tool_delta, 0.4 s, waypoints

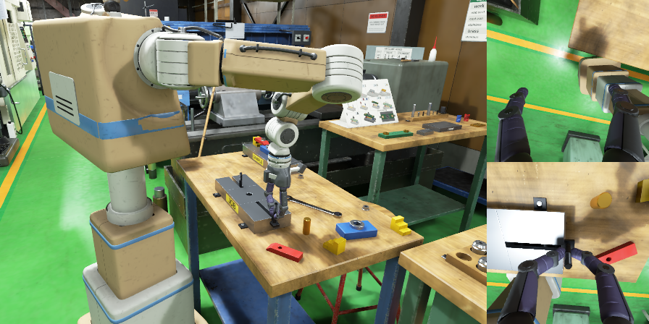R 94 459 828, -2 100 4, 42 5 -91, 5, tips 0 -11 146, 0 11 146. L -343 279 1365, 0 100 0, 67 0 -75, 126, tips 0 75 146, 0 -74 147. Base. Camera 520, 0 35 94, 100 -1 0

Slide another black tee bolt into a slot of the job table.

R500489500500500500495t500512494i500482491 L500501500500500500500 B500500499
